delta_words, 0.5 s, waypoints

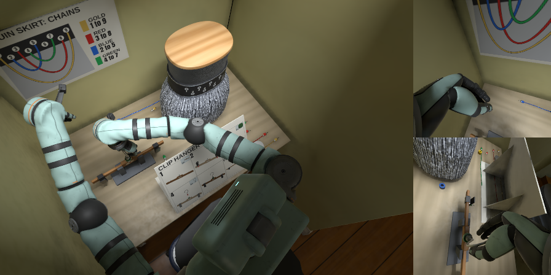R -239 980 373, -43 90 6, 89 44 -11, 24, tips 12 21 105, 17 57 105, 4 58 106. L -382 794 415, 38 85 37, 93 -36 -12, 2, tips 13 -32 105, 18 -46 105, 4 -47 105. Base. Camera 1890, 8 91 41, 100 -9 0

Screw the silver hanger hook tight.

R right 1 near 2 cw 65 close 1t501500500i500500500m499499499 L right 0 open 1t500500500i500500500m500500500 B500500500
